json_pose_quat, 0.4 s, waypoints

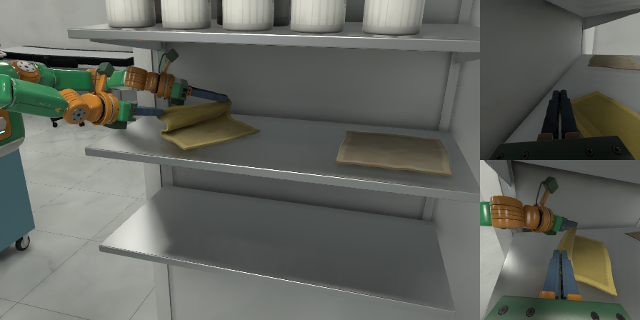R 417 222 1183, 30 92 -26, 95 -31 0, 3. L 525 392 1185, 86 44 -26, 46 -89 0, 4. Camera 892 -656 1451, -27 89 -37, 96 29 0
{"right": {"position": [0.417, 0.222, 1.183], "rotation": [0.358, -0.644, -0.464, -0.492], "gripper": 0.003}, "left": {"position": [0.525, 0.392, 1.185], "rotation": [0.144, -0.771, -0.187, -0.592], "gripper": 0.004}}

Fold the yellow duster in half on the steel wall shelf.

{"right": {"position": [0.458, 0.193, 1.193], "rotation": [0.354, -0.647, -0.473, -0.482], "gripper": 0.002}, "left": {"position": [0.566, 0.363, 1.195], "rotation": [0.145, -0.770, -0.184, -0.593], "gripper": 0.001}}
